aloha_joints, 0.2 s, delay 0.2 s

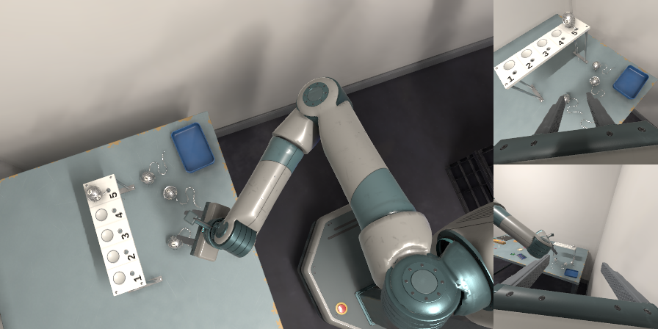R joints 61 21 -29 76 -68 85 -53, 686 -32 524, -14 95 -26, 99 14 -1, 128. L joints 67 -12 112 132 -23 -79 -80, 386 572 166, 36 41 -84, 75 -66 0, 54. Torso joints 885. Camera 232 466 1349, 20 -9 -98, -42 -91 0
[1.178, -0.216, 1.957, 2.297, -0.405, -1.386, -1.395, 0.42, 1.071, 0.373, -0.511, 1.321, -1.186, 1.485, -0.928, 1.00, 0.885]

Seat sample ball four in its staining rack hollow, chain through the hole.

[1.177, -0.228, 2.133, 2.365, -0.262, -1.407, -1.555, 0.42, 1.071, 0.373, -0.510, 1.323, -1.185, 1.485, -0.927, 1.00, 0.884]
